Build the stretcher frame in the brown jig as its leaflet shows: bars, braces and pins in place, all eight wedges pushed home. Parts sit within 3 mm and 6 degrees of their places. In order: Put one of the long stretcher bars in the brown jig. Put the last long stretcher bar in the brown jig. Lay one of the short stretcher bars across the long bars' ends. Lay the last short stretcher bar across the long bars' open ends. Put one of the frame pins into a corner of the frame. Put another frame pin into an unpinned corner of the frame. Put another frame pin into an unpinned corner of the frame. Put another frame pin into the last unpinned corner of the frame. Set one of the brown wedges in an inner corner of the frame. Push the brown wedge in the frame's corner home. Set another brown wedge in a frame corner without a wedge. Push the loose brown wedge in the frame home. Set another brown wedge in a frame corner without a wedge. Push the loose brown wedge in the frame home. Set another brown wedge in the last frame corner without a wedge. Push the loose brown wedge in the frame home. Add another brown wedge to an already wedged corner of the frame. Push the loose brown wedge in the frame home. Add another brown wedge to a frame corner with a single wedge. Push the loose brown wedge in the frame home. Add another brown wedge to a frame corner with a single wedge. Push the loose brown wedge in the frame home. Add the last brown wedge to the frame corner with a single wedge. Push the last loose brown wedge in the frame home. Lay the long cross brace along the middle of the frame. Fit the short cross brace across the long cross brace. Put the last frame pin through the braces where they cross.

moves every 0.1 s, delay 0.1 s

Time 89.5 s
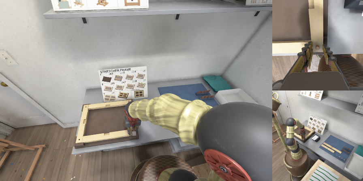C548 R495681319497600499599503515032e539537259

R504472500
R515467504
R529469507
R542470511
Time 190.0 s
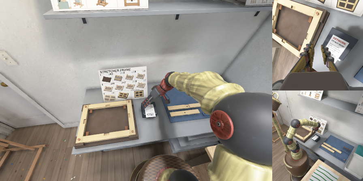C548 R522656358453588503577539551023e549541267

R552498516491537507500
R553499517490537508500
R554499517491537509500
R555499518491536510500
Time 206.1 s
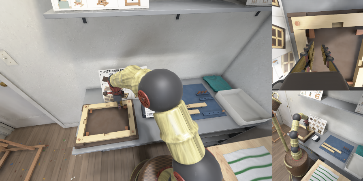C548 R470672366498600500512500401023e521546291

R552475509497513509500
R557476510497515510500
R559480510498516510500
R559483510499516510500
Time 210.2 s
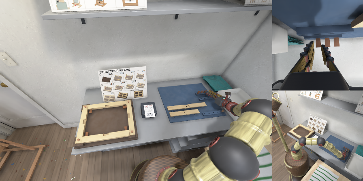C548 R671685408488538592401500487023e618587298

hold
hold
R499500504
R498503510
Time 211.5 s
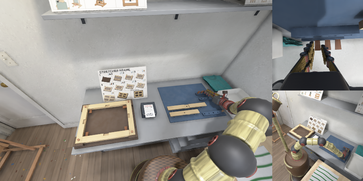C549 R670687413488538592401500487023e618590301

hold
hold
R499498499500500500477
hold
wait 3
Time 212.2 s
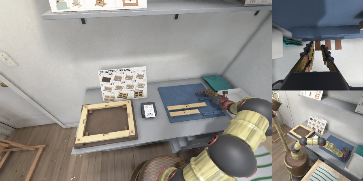C549 R670687413488538592401500487022e618590301

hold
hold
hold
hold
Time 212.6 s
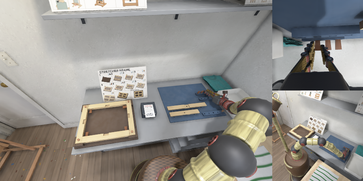C549 R670687413488538592401500487019e618590301

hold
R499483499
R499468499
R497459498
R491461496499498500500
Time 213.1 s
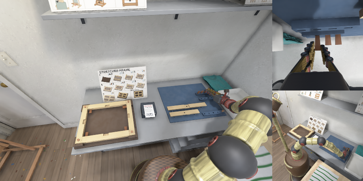C549 R670681413488538592401500487020e616586299

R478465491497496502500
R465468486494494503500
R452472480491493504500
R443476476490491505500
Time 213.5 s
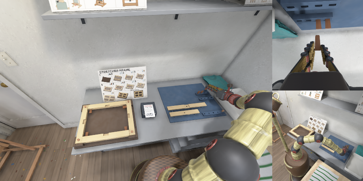C549 R659665408482543589402496482020e606568293

R439481475489490506500
R438485474488489506500
R438488474487489505500
R437490474486489504500
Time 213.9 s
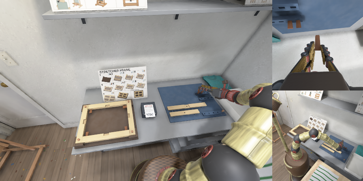C548 R637658399470553579405486473019e597557288

R437493473486488503500
R437496473486488502500
R437498473485488501500
R436499473485487500500
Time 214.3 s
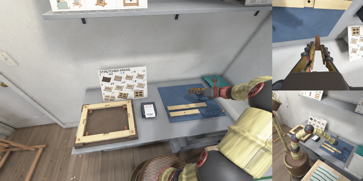C548 R610656388457566562410476462019e584547283

R436499472485487499500
R437498472485486498500
R438498472485485496500
R438499473486485494500
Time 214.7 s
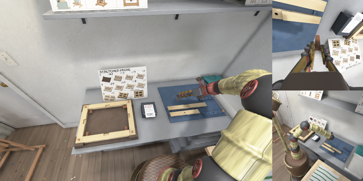C548 R580656375449579534418469451019e569540279

R437499473487484493500
R437499473488483492500
R438499472489483490500
R439499472490482489500
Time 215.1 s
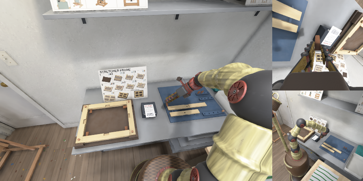C548 R554656363456589507427468439019e557536275

R439499472492481488500
R439499473493480487500
R439501473495479486500
R440504474496479485500
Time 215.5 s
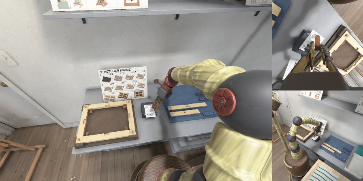C548 R528656352476596486441474424019e546534273

R441507474497479485500
R441510474499478485500
R442514474501479485500
R444518475502480485500
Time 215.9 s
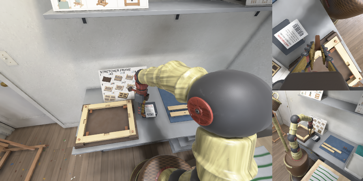C548 R505660342503598480460483410019e537535274

R445521476504480486500
R448524477505481487500
R458527481505485490500
R471529487504489494500
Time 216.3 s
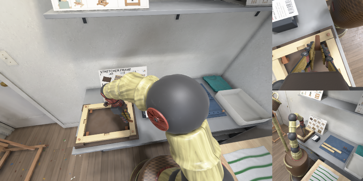C548 R482669332531595491486495401019e518541277

R487528493502494498500
R498524497500498500500
R502513500
R501503500
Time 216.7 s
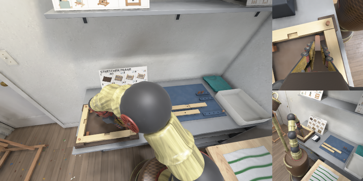C548 R474681329538592498496499400019e507547280

hold
R501499498
hold
R503500498501499500500
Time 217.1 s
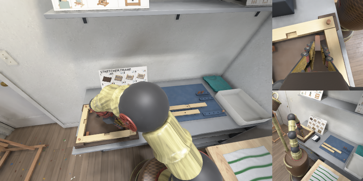C548 R474683329537593498496499400019e506548281

R505500498
R506501497501498500500
R505501497
R505500498500499501500
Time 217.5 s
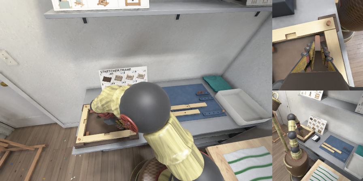C548 R475684328538593500499500400019e507547280

R506500499
R507500499
R507499499
R507498499
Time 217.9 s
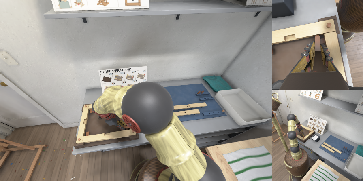C548 R477685328536593500499500400019e509546279

R501499499
hold
hold
hold
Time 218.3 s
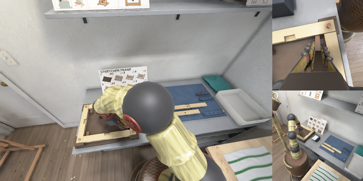C548 R477685328537593500499500400019e508547280

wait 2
R498498499
R496498499
R494497500
R495497499
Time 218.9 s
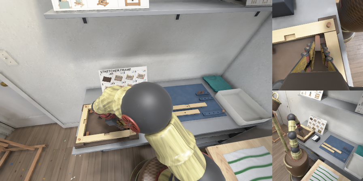C548 R476685328537593500499500400019e508547280

R497497499
hold
hold
hold
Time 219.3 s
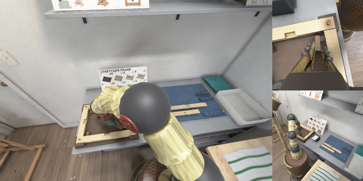C548 R474684328537593500499500400019e507547280

hold
R501499499
R502499499
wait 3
R502498499501500499500
